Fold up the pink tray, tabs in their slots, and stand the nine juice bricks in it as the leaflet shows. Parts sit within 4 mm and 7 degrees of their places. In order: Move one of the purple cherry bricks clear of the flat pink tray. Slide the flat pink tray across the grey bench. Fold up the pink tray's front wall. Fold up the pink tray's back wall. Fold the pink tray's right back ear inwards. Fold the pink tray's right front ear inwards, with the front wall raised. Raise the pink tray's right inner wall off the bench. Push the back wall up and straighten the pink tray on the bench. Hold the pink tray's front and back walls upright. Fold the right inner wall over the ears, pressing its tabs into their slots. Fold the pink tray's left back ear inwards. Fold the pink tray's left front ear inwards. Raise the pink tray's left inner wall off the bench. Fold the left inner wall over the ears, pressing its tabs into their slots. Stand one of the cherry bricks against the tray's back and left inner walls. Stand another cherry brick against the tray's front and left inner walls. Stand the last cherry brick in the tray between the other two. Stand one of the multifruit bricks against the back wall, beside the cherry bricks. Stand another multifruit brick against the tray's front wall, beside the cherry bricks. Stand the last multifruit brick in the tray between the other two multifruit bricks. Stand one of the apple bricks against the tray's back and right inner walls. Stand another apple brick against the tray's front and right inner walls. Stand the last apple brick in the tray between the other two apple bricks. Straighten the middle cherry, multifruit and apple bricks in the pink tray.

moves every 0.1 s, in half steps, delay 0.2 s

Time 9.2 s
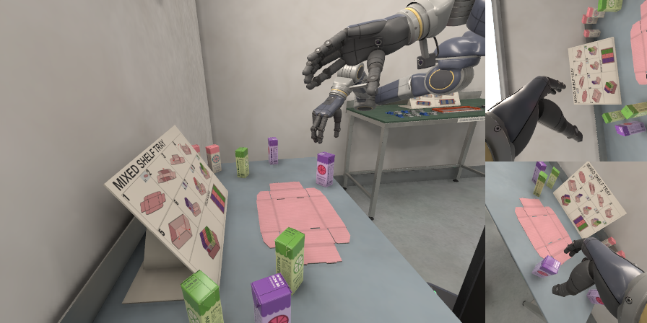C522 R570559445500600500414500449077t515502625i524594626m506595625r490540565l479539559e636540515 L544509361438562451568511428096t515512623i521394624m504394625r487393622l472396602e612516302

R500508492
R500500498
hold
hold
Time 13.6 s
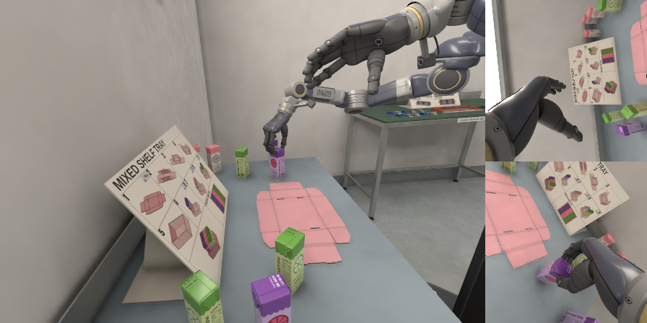C522 R528573462500600500418500443034t515521624i524571625m507570626r490542556l478542551e620540504 L544509361438562451568511428096t515512623i521394624m504394625r487393622l472396602e612516302

R502500500
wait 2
Rt501508498i499496499m500496498 L498522508502506494500
Rt500503500i500498500m500498500 L494548516504512486500
Rt500499500i500501500m500501500 L488570522504518480500
R502496498t500498500i500502500m500502500 L486586528504524474500
R504476498t500497500i500504500m500504500 L483600534506528470500e498550512
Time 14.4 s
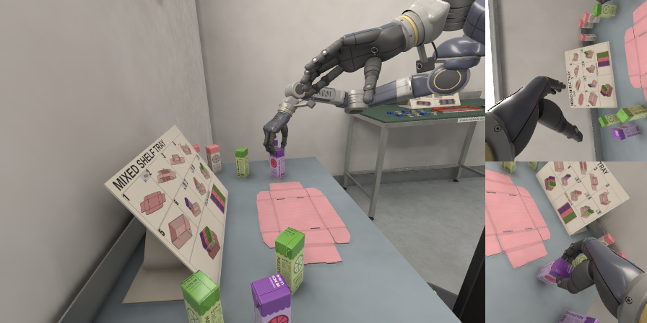C522 R528574462500600500418500443035t516521624i524571625m507570625r490542556l478542551e620540504 L543513362439565454566509426096t515512623i521394624m504394625r487393622l472396602e611519302

R508456496t500496500i500504500m500504500 L479606538508530468500e498552516
R522466482498504502500t500489500i500512500m500513500r500500503l501498502 L479610538508530468500e496550522
R536488469498508506500t500485500i500516500m500516500r500499504l500499503 L481612538508530468500
R555512455498512508500t500489500r500500505l500498505 L479610536508530468500
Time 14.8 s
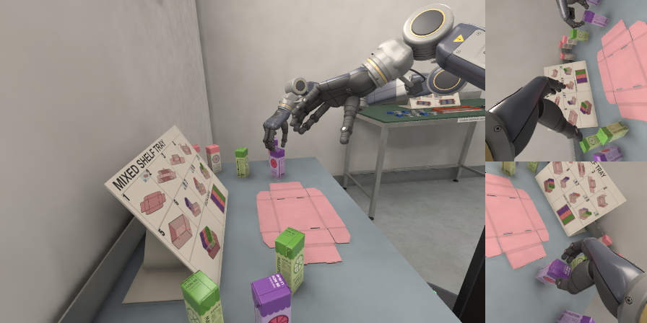C522 R529569462500600500418500443042t515517624i524575626m507574626r490542556l478542551e619537504 L538537371448580470549499413096t515512623i521394624m504394625r487393622l472396602e611530304

R571528439496516508500r500500504 L479610538508530468500
R585536425496520510500r500500503e546548513 L479610538508528468500
R593540417494522514500r500500502l501500502e546554505 L479608536506528470500
R595542413494522514500r500500502 L482592530506526474500
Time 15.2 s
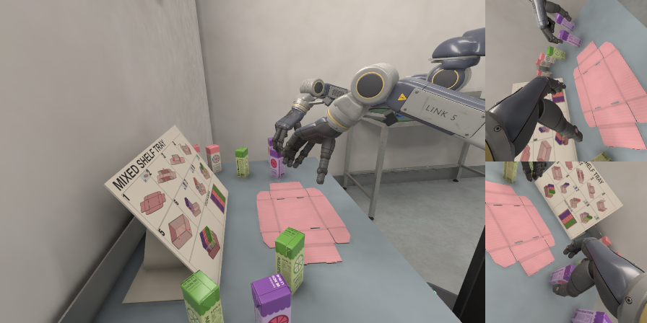C522 R540571452494600498413494451071t515504624i524590626m507590626r490542562l478540556e627544508 L534563380466593486527495404096t515512623i521394624m504394625r487393622l472396602e609540313

R597542413494520512500l501500502 L486574524506520478500
R595540413494520512500 L490552516504514486500
R593538417496522514500r500499501l500500501 L494534510502508492500
R583534425496520512500 L498520504502504494500
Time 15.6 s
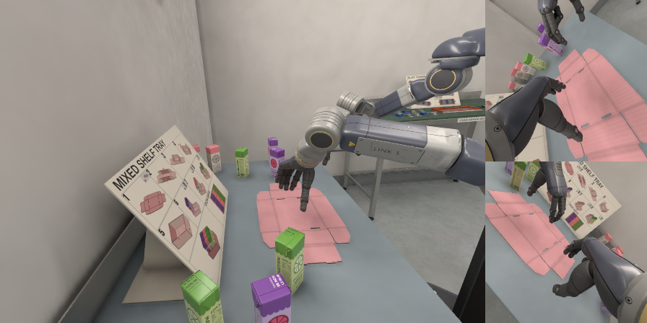C522 R560580433484599496408483466072t515503624i524590626m507590626r490542564l479539558e637558506 L530584388484599495507496400096t515512623i521394624m504394625r487393622l472396602e604543328

R569528437496516510500r500499501e515550450 L500512502500504496500
R549520457498512508500r500499501
R532512472500508506500
R520508484500504502500
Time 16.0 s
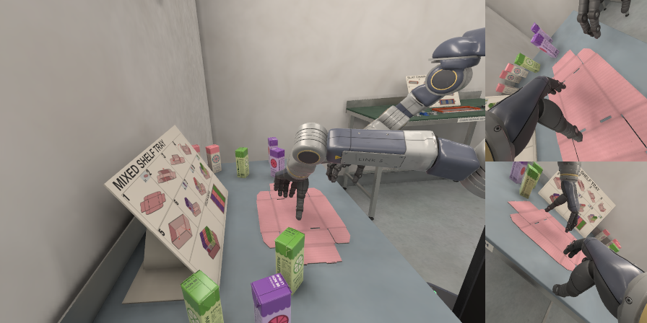C522 R578588417474596495406474481072t515503624i524590626m507590626r490541565l479539559e642573494 L529590390490599497502497400096t515512623i521394624m504394625r487393622l472396602e602542335

R512504490500502500500
R508502494500502500500
hold
hold
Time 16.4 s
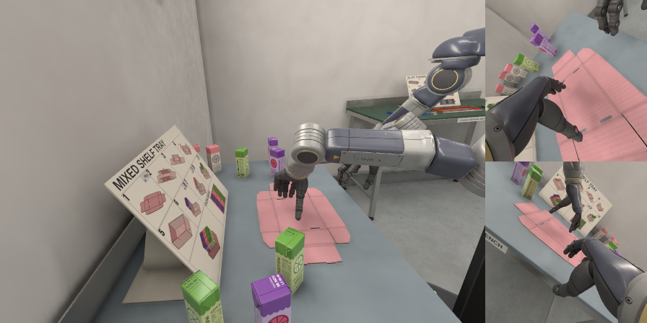C522 R583590412471596496406471485072t515503624i524590626m507590626r490540566l479539559e643577490 L529590390490599497502497400096t515512623i521394624m504394625r487393622l472396602e601542335

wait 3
Li499500500m500507500r500502500
Li497500500m500533494r500520501l501508504
Li495500500m501555473r501552487l503537506
Li495500500m502550457r502562457l507561486
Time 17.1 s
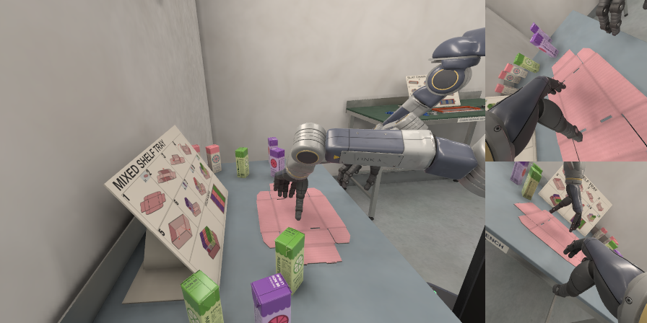C522 R583590412471596496405471485072t515503624i524590626m507590626r490540566l479539559e643577489 L529590390490599497502497400096t515512623i521394624m504395625r488394622l472396602e602542335

Lm502527461r502541447l506553460
R502500500 Ll504526456
Lm500503492r501501488l500503474
Lm500500495r500500498l500500492
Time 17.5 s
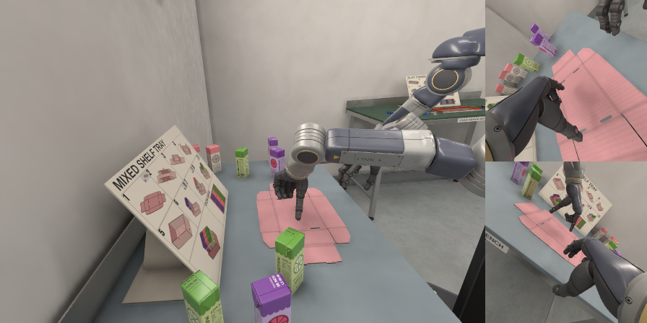C522 R583590412471596496405471485072t515503624i524590626m507590626r490540566l479539559e643577489 L529590390490599497502497400072t515512623i515395624m506455585r489460583l478457589e602542335

Lm500500496r500500498l501500498
Rt500499500i499501500m500499499 Lr500499496l501500496
Rt499496500i497505500m499484495 Lr500500498l500499497
Rt500490500i495510500m498467481 Lr500500499l500500498
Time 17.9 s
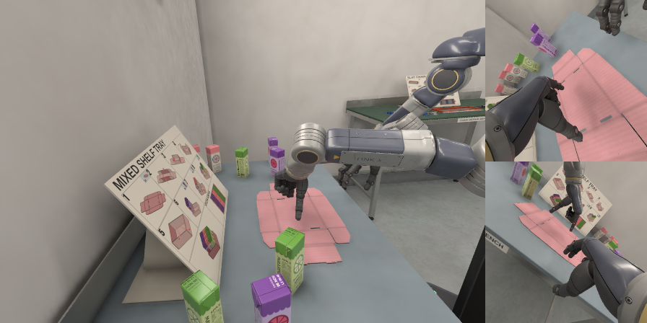C522 R583590412471596496405471485072t515503624i524590626m507590626r490540566l479539559e643577489 L529590390490599497502497400072t515512623i515395624m506456575r490460569l479462563e602542335

Rt500487499i493513498m499459460 Ll500500499
Rt500489499i494509498m501472457
Rt500494499
hold
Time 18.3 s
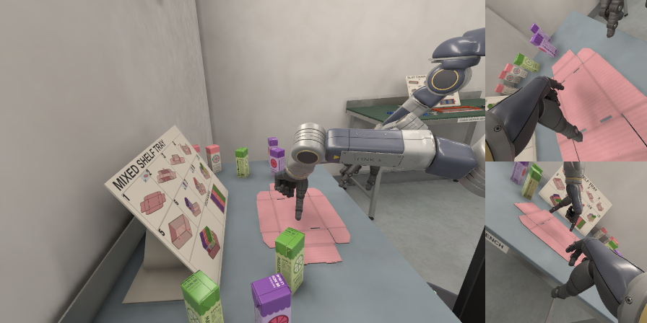C522 R583590412471596496405471485070t515494624i519601625m505555604r490540566l479539559e643577489 L529590390490599497502497400072t515512623i515395624m506457574r490460567l479461560e602542335

Rm500499496
hold
hold
hold
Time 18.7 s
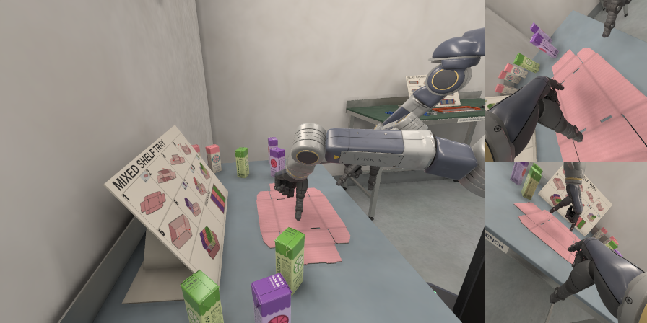C522 R583590412471596496405471485072t515488623i515606624m506544575r490540566l479539559e643577489 L529590390490599497502497400072t515512623i515395624m506457574r490460567l479461560e602542335

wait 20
Rt500506502i500494502 L502518498504500500500
Rt500511501i500489501 L500534498506500500500
Rt500511501i500488501 L500536498504500500500
Rt500510499i500489496 L500532500504500502500
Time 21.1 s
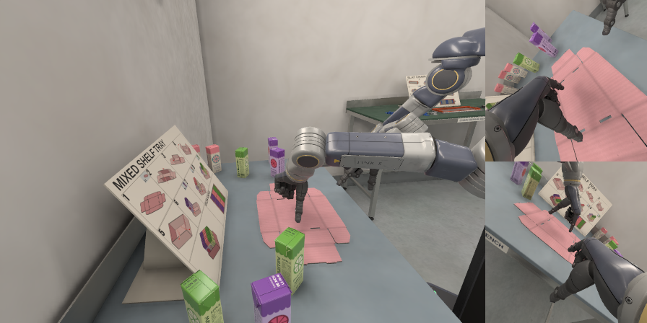C522 R583590412471596496405471485070t515489623i515604624m506543574r490540566l479539559e643577489 L529592390490599498502498400072t515512623i515395624m506457574r490460567l479461560e602543335

Rt500509494i500488488 L502526500
Rt500511488i501487483 L504520500500500500500
Rt501512484i501493489 L504510500
Rt500505491i500497494 L506506498
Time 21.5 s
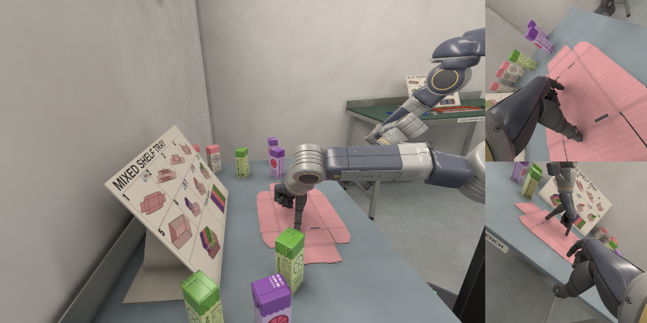C522 R583590412471596496405471485042t515506622i515583617m506543574r490540566l479539559e643577489 L528600390489599501502501400072t515513623i515395624m506457574r490460567l479461560e603546337

Rt500503495i499500500 L516506498
Rt499504500i500496499m500500499r500500499 L530506498t501498501e514520468
Rt500502497i500499499m500501500r500500501 L544506497t503498501e521526456
Rt500504500i501496498m500500499r500500499 L556506497t504498501i502500500
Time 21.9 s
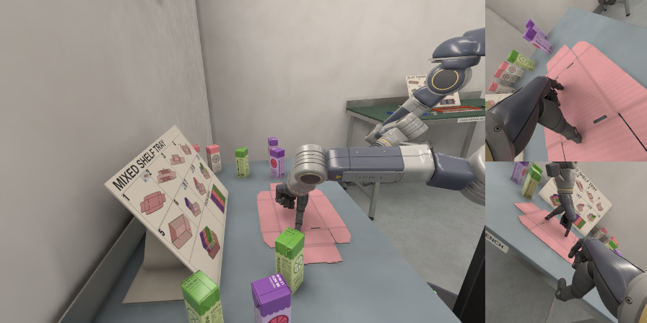C522 R583590412471596496405471485031t516515609i516578609m506543574r490540566l479539559e643577489 L530600390489599501502501400073t512514622i514394623m506457574r490460567l479461560e603547336

Rt501500498i500501499m500500501r500500501 L564504499t505498501
L568504501
L564506501t505497501
Ri500501500 L558506499
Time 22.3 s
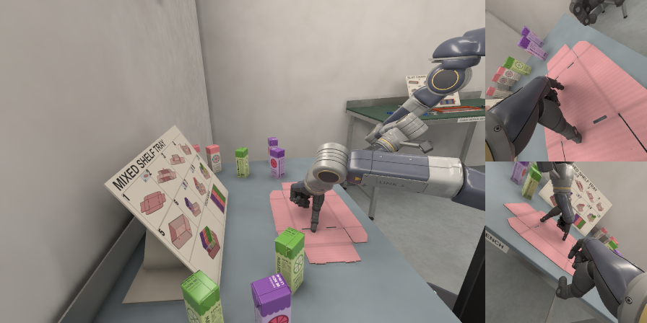C522 R583590412471596496405471485027t516518608i516576607m506544574r490540566l479539559e643577490 L542600390489599500502501400073t513513623i515394623m506457574r490460567l479461560e609554326

L548506499t505497501
L536504501i501502500
L518492500t505497502i501503501e504498490
L500480500i501504502
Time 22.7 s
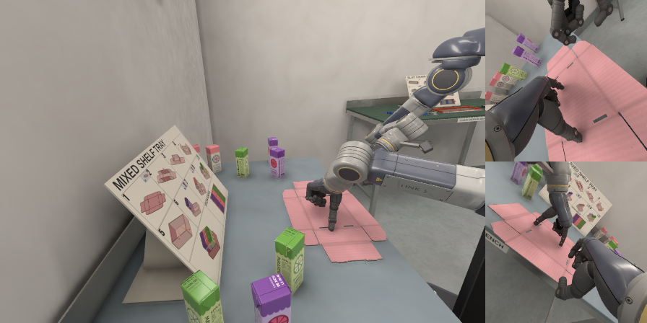C522 R583590412471596496405471485029t516517607i516577607m506544575r490540567l479539559e643577489 L551600390489599500502501400073t514513622i516394623m506457574r490460567l479461560e616560319

L472482500500500500500i500502501
L452492499498500500500t498501500i499499500
L442496499496498500500t497502499
R502502500 L444498499496498500500t497502499i499498499
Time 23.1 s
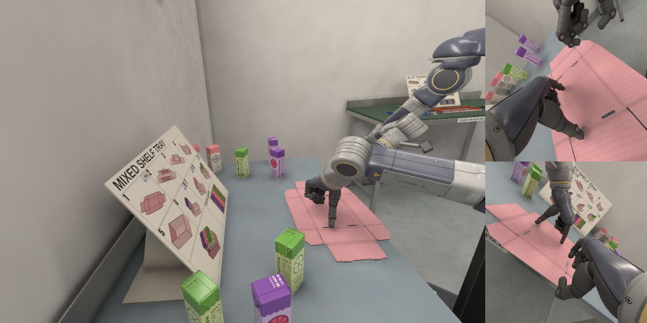C522 R583590412471596496405471485029t516517607i516577607m506544575r490540567l479539559e643577489 L549597390489599500502500400068t519510624i516397625m506457574r490460567l479461560e614558319

R502516500 L464506501
R500528500 L486516500498500502500t499500500
R502526500 L498524498
R502518500 L502524498
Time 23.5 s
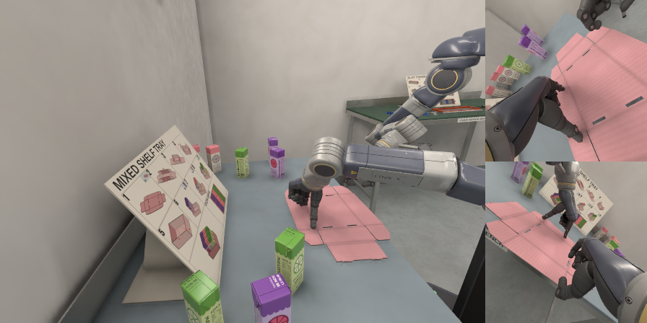C522 R583592412471596496405471485029t516517607i516577607m506544575r490540567l479539559e644577490 L539598390490599498502498400070t516513623i515398625m506457574r490460567l479461560e608552327

L502524498i500495498
hold
Li501495498
hold
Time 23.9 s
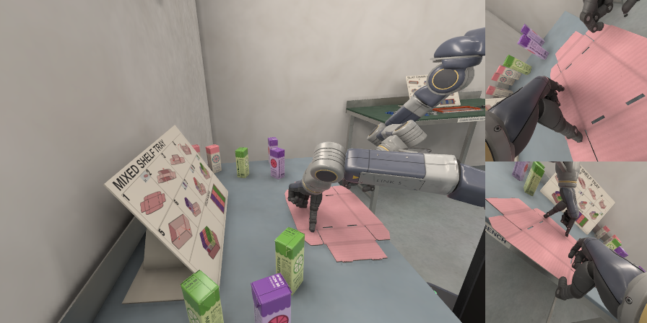C522 R583596412471596496406471485029t516517607i516577607m506544575r490540567l479539559e646577491 L539600390489599500502500400071t515513623i514397624m506457574r490460567l479461560e608553328

L502520500494500498500i501494498
Lt500499501
L502520500i501494498
Li501494498
R498500502
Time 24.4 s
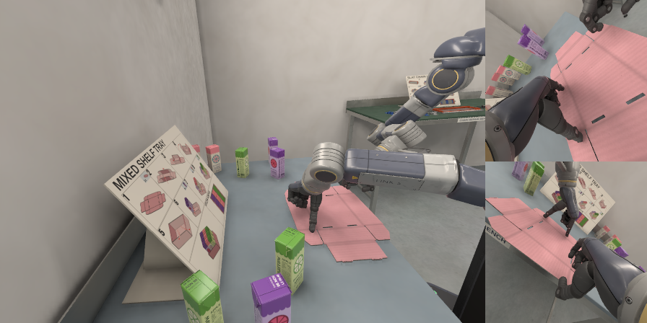C522 R583596412471596496405471485029t516517607i516577607m506544575r490540567l479539559e646577491 L538600390489599500502500400071t515513623i515396624m506457574r490460567l479461560e608553328

R496500504
hold
Lt499499500
Li502497499
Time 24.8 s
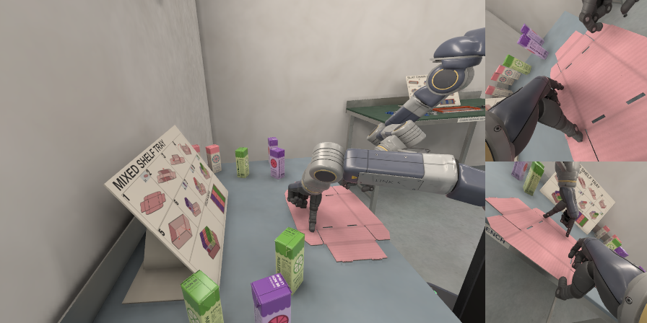C522 R583596412471596496405471485029t516517607i516577607m506544575r490540567l479539559e646577491 L538600390489599499502499400072t516512623i515394623m506457574r490460567l479461560e608553328

hold
R500512502500498500500
R498532504498496500500
R496542506
R496538504500498500500 Lt498501499i501498499
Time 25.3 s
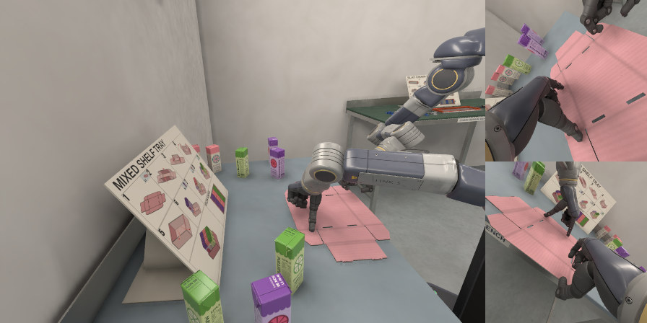C522 R582598413471596495406471484029t516517607i516577607m506544575r490540567l479539559e646577492 L538600390489599499502499400072t516512623i515393623m506457574r490460567l479461560e608553328

R488528500 Lt498502499i502498500
R472514500e486498496 Lt498504498
R470498500 Li502499500
R482482502 Li502499500
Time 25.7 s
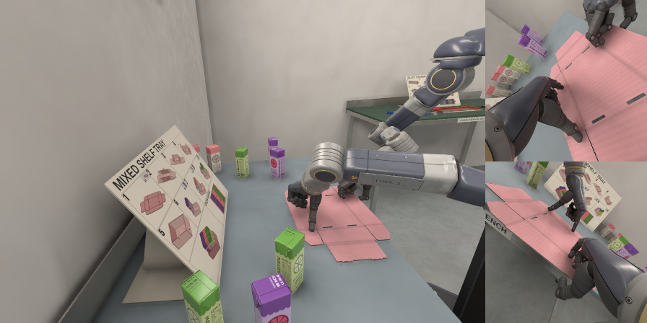C522 R581605413471596495406471483029t516517607i516577607m506544575r490540567l479539559e648576493 L538600390489599499502500400072t515512622i515393623m506457574r490460567l479461560e608553328

R490466500500500504500
R492452500498500510500 Li501500500
R490440502498500510500t499500500
R482434502e468488494 Li502501501
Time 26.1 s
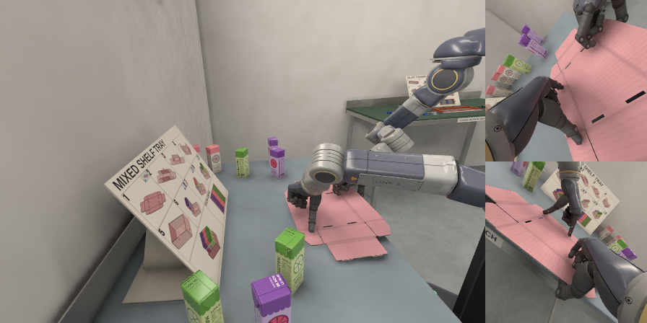C522 R576602413470595495406470483029t516517607i516577607m506544575r490540567l479539559e645576493 L538600390489599500502500400075t514515621i515393623m506457574r490460567l479461560e608553328

R474434500e452482491 Li502501501
R468432500e446476489 Li502502501
R464434499e444472491 L504518500t500501500
R462442499t500500499e448470491 Li502502501
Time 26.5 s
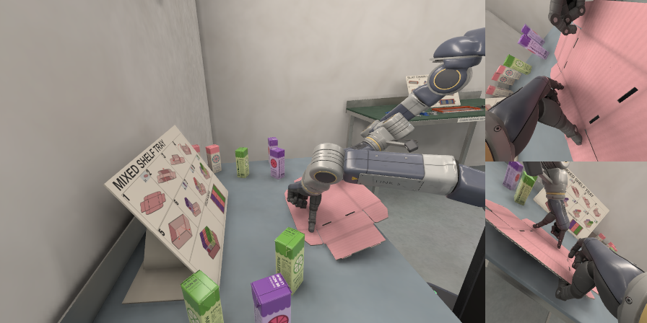C522 R571586413466594494408466483029t516516607i516577607m506544575r490540567l479539559e639574491 L538600390489599500502500400075t514515621i515393623m506457574r490460567l479461560e608553328

R468456500e460474493 Lt501501499
R478472500 Li502503501
R490492502
R504510502 Lt501501500
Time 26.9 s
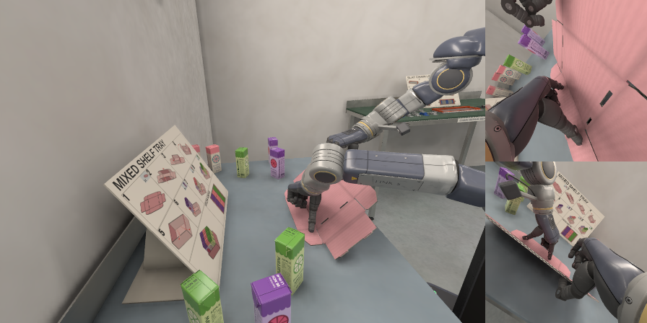C522 R564574412466594494408466483029t516516607i516577607m506544575r490540567l479539559e628567489 L538600390489599500502500400076t514516621i515393623m506457574r490460567l479461560e608553328

R518528502 Li502504502
R528542502 Li502505502
R532552502 L504510500
R532556502e546524509 L504496498492498498500i502505502
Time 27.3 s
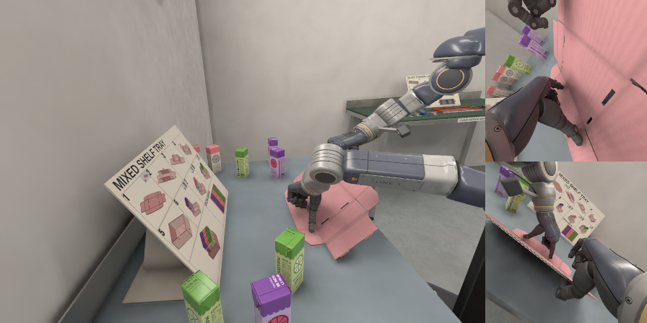C522 R565577412466594494408466483029t516516607i516577607m506544575r490540567l479539559e629568489 L538600390489599501502501400077t514516620i515392623m506457574r490460567l479461560e608553328

R526554500e540518509 L504482498494496498500i502505502
R522548500e536516507 L504470498t500497502
R520546498e530512504 L516466496t500496502i500501500e498486484
R516544498 L538470493t500496502i499498499
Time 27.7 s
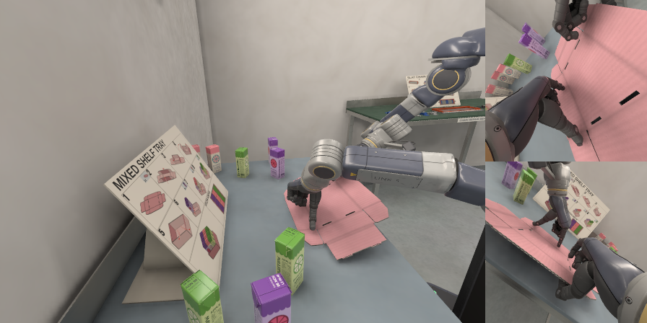C522 R571589413466594494408465484029t516516607i516577607m506544575r490540567l479539559e640574491 L538599390490599498503499400075t515517620i517396624m506457574r490460567l479461560e608552327

R510538500 L556484491498500498500i498497499
R506528500 L566504489500500494500
R502518500 L560516491i499499500
R502508500 L542524495
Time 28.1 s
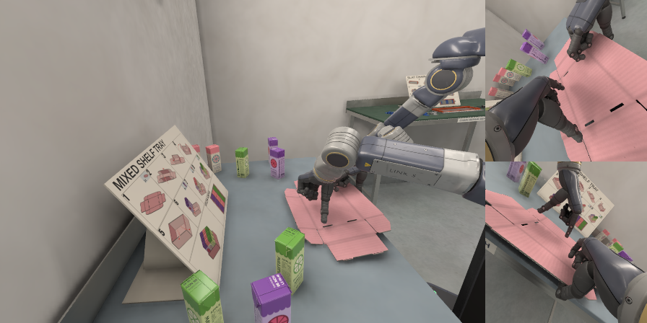C522 R574599413466594494408466484029t516517607i516577607m506544575r490540567l479539559e646577492 L547593389491600497504497400071t515512623i516395624m506457574r490460567l479461560e610553321

L522532498500500498500
L508540500
L502532500e502506502
L504526498i501499500
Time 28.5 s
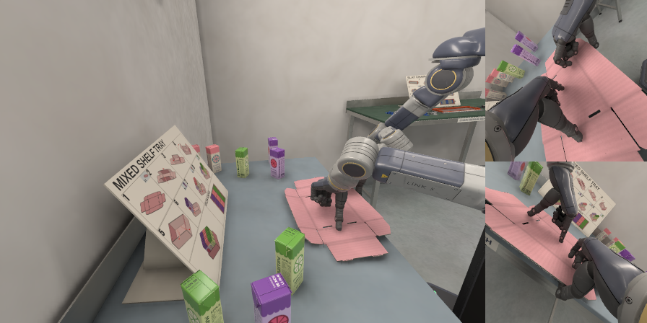C522 R574601413466594494408466484029t516516607i516577607m506544575r490540567l479539559e647577492 L555599388493600498504498400071t515512623i515395624m506457574r490460567l479461560e616559317

L502522498
Rt500501499
hold
R500492500500500496500
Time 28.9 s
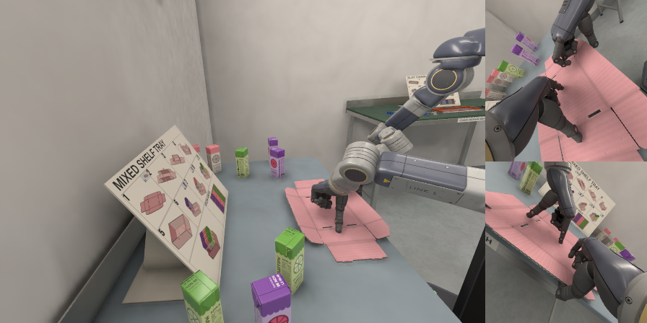C522 R574601413466594494408465483030t516516607i516577607m506544575r490540567l479539559e647577492 L555600387492600500504500400072t514512623i514394624m506457574r490460567l479461560e617560317

R502486500502500490500 Lt501499500i502500500
R500476500502500490500
R492464498
R482464498t501502497
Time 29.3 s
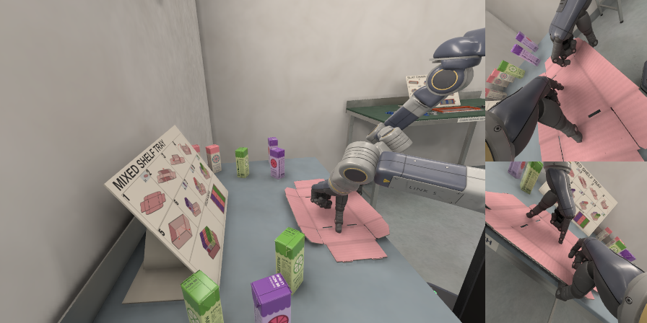C522 R574600413469595494407468483030t516516608i516577607m506544575r490540567l479539559e645577491 L555600387492600500504500400072t515512623i515394623m506457574r490460567l479461560e617560317

R472470500 L502522500494502498500t501500500i502501501
R464480499500500498500 Lt501502499
R462488499t499502498e466482497 Lt500504498
R462496499e472482500
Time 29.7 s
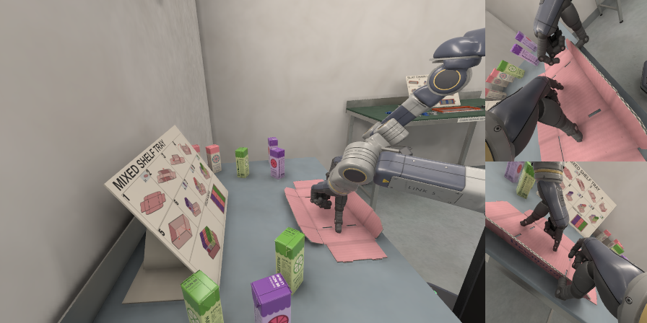C522 R571594412470595495406470483029t517516607i516577607m506544575r490540567l479539559e640576490 L554600387492600499504500400072t515512622i514393623m506457574r490460567l479461560e617560317

R464504501t499501498 Li503502501
R468508502 Lt500503499i504502501
R476512502t499500499 Lt500503499
R482512502
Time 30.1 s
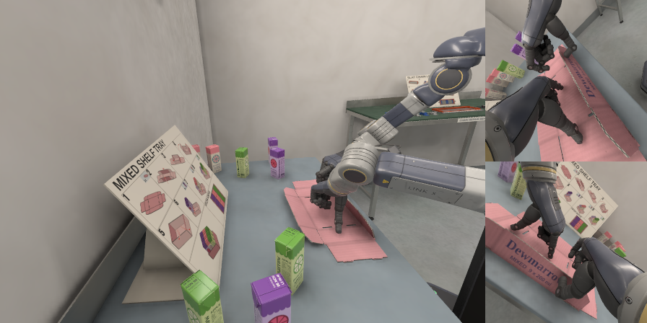C522 R562593412471596494406471483028t517518606i516577607m506544575r490540567l479539559e634572489 L554600387492600500504500400074t515514621i514393623m506457574r490460567l479461560e617560317

R490510502 Lt499502499i504504502
R504502502t498499499
R524492502
R540486505t499498499 Lt499500500i505505502
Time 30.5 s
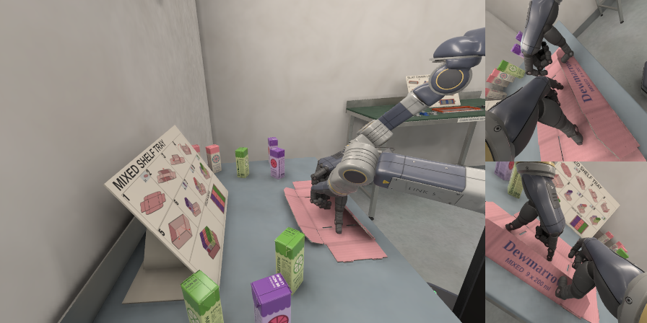C522 R559594412471596494406471483028t517518606i516577607m506544575r490540567l479539559e633572488 L554600387492600500504500400076t515516621i514393623m506457574r490460567l479461560e617560317

R546488505e516504508
R538482503
R522472502502500496500t500498499 L506518500
R494474502502500488500 Li504506502
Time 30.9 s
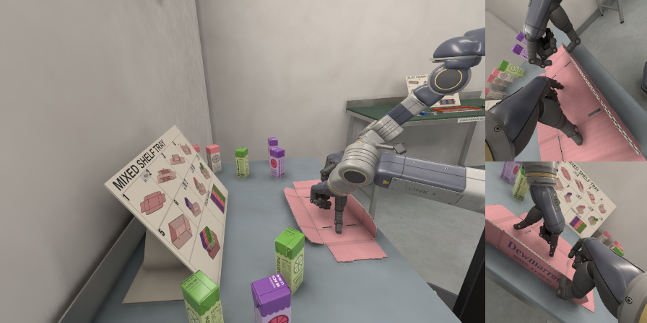C522 R567591412471596494406470483028t515517606i516577607m506544575r490540567l479539559e636573489 L554600387492600500504501400076t515516621i515393623m506457574r490460567l479461560e617560317

R462490501504500478500t500499500
R432502503507500466500 L504508500i505507503
R408506503509500456500t501500500e404430469 L504492498i505509503
R402506501509500454500e407422457 L512482498494502502500i504510503
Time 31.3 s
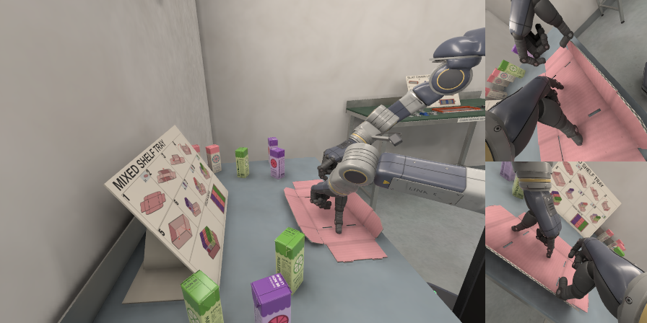C522 R563587413483599497403483483029t515517607i516577607m506544575r490540567l479539559e629570488 L554600388492600500504501400076t515516621i515393623m506457574r490460567l479461560e617560317

R414502501507500458500e425432447 L524484498496500512500t501498502i502508502
R424504501505500464500e437438441 L536490497496500520500t501497502i498499500
R436510501504500472500 L536498497498500520500i497493499
R448520501502500482500 L528510498500500518500i496493498
